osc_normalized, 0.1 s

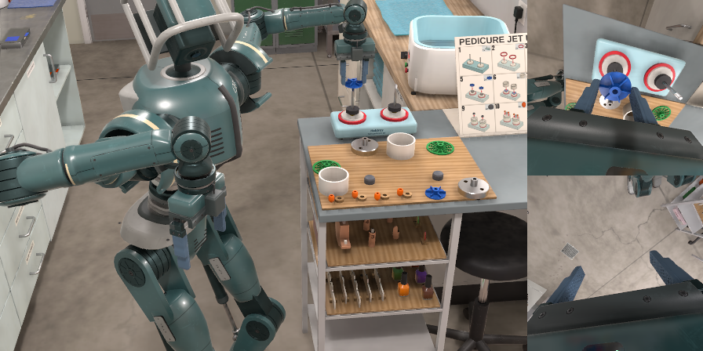R 299 -376 291, 0 0 -100, 0 100 0, 110. L 202 617 175, 0 0 -100, 85 53 0, 51. Base. Camera 873 -1181 1040, -41 74 -53, 89 46 -4

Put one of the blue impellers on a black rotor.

[0.000, 0.000, 0.000, 0.000, 0.000, 0.000, -1.00, 0.000, 0.000, -0.025, 0.000, 0.000, 0.000, 0.16, 0.000, 0.000, 0.000]
